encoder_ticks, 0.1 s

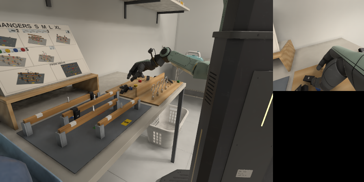R joints -34 -6 107 38 -58 12, 380 398 84, -34 61 -71, 87 50 1, 15, tips 19 32 149, 20 80 150, 8 52 89, -13 49 80. Torso joints 683. Base. Camera -544 335 346, 93 3 -36, 3 -100 2
1666,1975,3264,2475,1387,2179,15,19,32,149,20,80,150,8,52,89,-13,49,80,683,0,0,2048

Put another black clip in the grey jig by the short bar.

1650,1978,3221,2486,1426,2169,15,19,32,149,21,80,150,8,52,89,-13,49,80,683,0,0,2048
